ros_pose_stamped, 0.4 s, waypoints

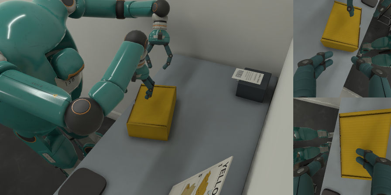R 382 2 133, -14 11 -98, 99 0 -14, 69, tips 0 -44 146, 12 42 147, -12 43 146. L 432 184 131, -1 -57 -82, -99 -12 10, 45, tips 0 31 145, 12 -30 146, -12 -31 147. Base. Camera 618 -698 759, -20 72 -67, 98 20 -8
right_pose: {position: {x: 0.3817, y: 0.0021, z: 0.1325}, orientation: {x: -0.706, y: -0.703, z: 0.009, w: 0.089}}
right_gripper: {position: 0.0694}
right_thumb: {thumb_x: 0.0000, thumb_y: -0.0440, thumb_z: 0.1457}
right_index: {index_x: 0.0115, index_y: 0.0422, index_z: 0.1466}
right_middle: {middle_x: -0.0115, middle_y: 0.0429, middle_z: 0.1465}
left_pose: {position: {x: 0.4323, y: 0.1836, z: 0.1306}, orientation: {x: 0.724, y: -0.622, z: 0.190, w: 0.231}}
left_gripper: {position: 0.0449}
left_thumb: {thumb_x: 0.0000, thumb_y: 0.0314, thumb_z: 0.1453}
left_index: {index_x: 0.0115, index_y: -0.0304, index_z: 0.1462}
left_middle: {middle_x: -0.0115, middle_y: -0.0307, middle_z: 0.1470}
base: {forward: 0.0000, left: 0.0000, turn_left: 0.000}

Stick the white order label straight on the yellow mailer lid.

right_pose: {position: {x: 0.3894, y: -0.0133, z: 0.1353}, orientation: {x: -0.668, y: -0.739, z: 0.009, w: 0.088}}
right_gripper: {position: 0.0674}
right_thumb: {thumb_x: 0.0000, thumb_y: -0.0420, thumb_z: 0.1457}
right_index: {index_x: 0.0115, index_y: 0.0402, index_z: 0.1466}
right_middle: {middle_x: -0.0115, middle_y: 0.0409, middle_z: 0.1465}
left_pose: {position: {x: 0.4508, y: 0.1892, z: 0.1270}, orientation: {x: 0.718, y: -0.632, z: 0.221, w: 0.189}}
left_gripper: {position: 0.0430}
left_thumb: {thumb_x: 0.0000, thumb_y: 0.0294, thumb_z: 0.1453}
left_index: {index_x: 0.0115, index_y: -0.0294, index_z: 0.1462}
left_middle: {middle_x: -0.0115, middle_y: -0.0287, middle_z: 0.1460}
base: {forward: 0.0001, left: 0.0000, turn_left: 0.000}
